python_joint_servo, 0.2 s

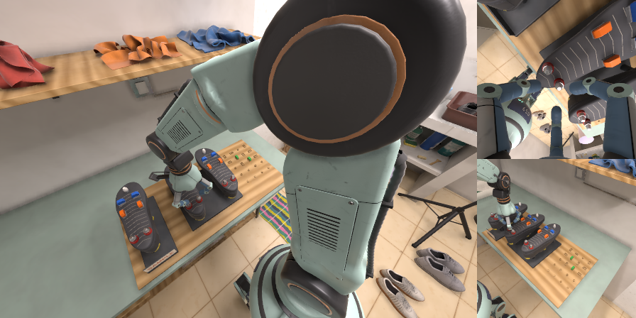R joints -19 6 120 -4 48 84, 356 122 211, 0 -1 -100, 47 -88 0, 47, tips 0 -35 137, 26 15 133, -26 15 133. Torso joints 285. Base. Camera 35 163 714, 53 -40 -75, -60 -80 0
arm.servo_j([-0.334, 0.098, 2.095, -0.064, 0.832, 1.458])
arm.gripper.move(0.047)
arm.move_thumb(0.000, -0.035, 0.137)
arm.move_index(0.026, 0.015, 0.133)
arm.move_middle(-0.026, 0.015, 0.133)
torso.move(0.285)
base.move(0.000, 0.000, 0.000)

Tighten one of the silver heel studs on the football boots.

arm.servo_j([-0.379, 0.140, 2.087, -0.056, 0.797, 1.437])
arm.gripper.move(0.026)
arm.move_thumb(0.000, -0.024, 0.135)
arm.move_index(0.012, 0.007, 0.126)
arm.move_middle(-0.013, 0.007, 0.126)
